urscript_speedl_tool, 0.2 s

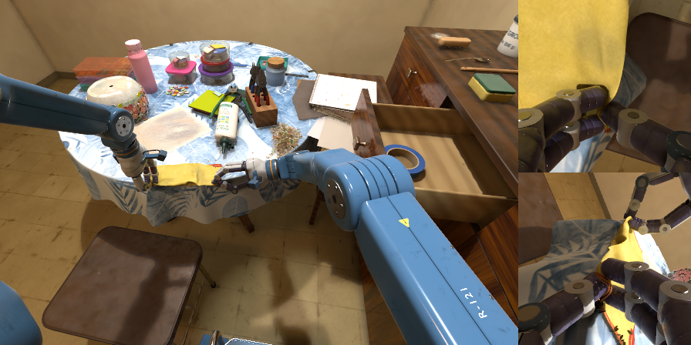R -118 547 458, -96 28 -1, -26 -89 38, 0, tips 0 -6 147, 12 5 148, -12 5 148. L -314 543 449, 0 99 12, 4 12 -99, 0, tips 0 6 143, 12 -7 146, -12 -7 145. Head 9 47. Camera 1320, 0 74 67, 100 0 0

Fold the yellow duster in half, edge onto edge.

speedl(in_tool([0.000, 0.000, 0.000, 0.00, 0.00, 0.00]), a=5) # right
rq_move(255) # right
set_thumb([0.000, 0.000, 0.000]) # right
set_index([0.000, 0.000, 0.000]) # right
set_middle([0.000, 0.000, 0.000]) # right
speedl(in_tool([0.000, 0.000, 0.000, 0.00, 0.00, 0.00]), a=5) # left
rq_move(255) # left
set_thumb([0.000, 0.000, 0.000]) # left
set_index([0.000, 0.000, 0.000]) # left
set_middle([0.000, 0.000, 0.000]) # left
set_head([0.00, 0.00])
